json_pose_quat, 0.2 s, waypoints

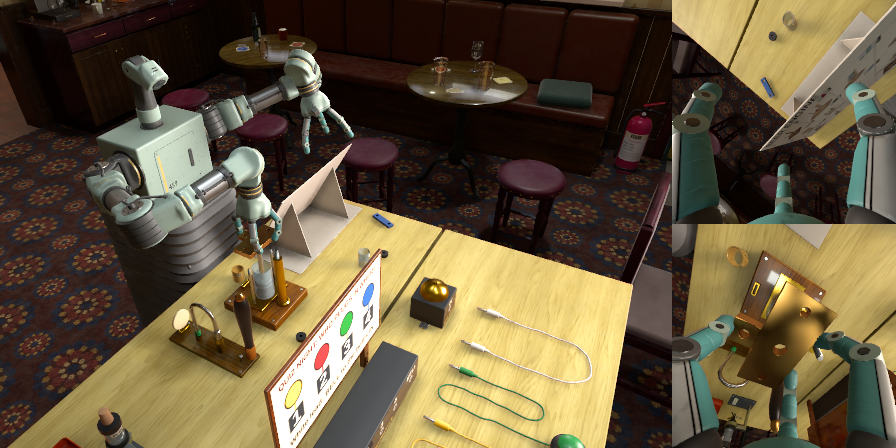R 485 -112 246, 0 0 -100, 100 -3 0, 84, tips 0 -66 146, 31 29 146, -31 29 146. L 464 301 362, 32 6 -94, -38 -90 -19, 142, tips 0 82 147, 71 -41 147, -71 -41 147. Base. Camera 1232 -928 1085, -42 69 -59, 87 50 -3
{"right": {"position": [0.485, -0.112, 0.246], "rotation": [0.003, 0.717, 0.697, 0.000], "gripper": 0.084, "thumb": [0.000, -0.066, 0.146], "index": [0.031, 0.029, 0.146], "middle": [-0.031, 0.029, 0.146]}, "left": {"position": [0.464, 0.301, 0.362], "rotation": [0.065, -0.964, 0.208, -0.153], "gripper": 0.142, "thumb": [0.000, 0.082, 0.147], "index": [0.071, -0.041, 0.147], "middle": [-0.071, -0.041, 0.147]}, "base": [0.000, 0.000, 0.000]}

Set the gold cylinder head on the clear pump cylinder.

{"right": {"position": [0.483, -0.107, 0.242], "rotation": [0.003, 0.713, 0.702, 0.000], "gripper": 0.070, "thumb": [0.000, -0.038, 0.145], "index": [0.019, 0.012, 0.142], "middle": [-0.019, 0.011, 0.141]}, "left": {"position": [0.463, 0.301, 0.362]}}
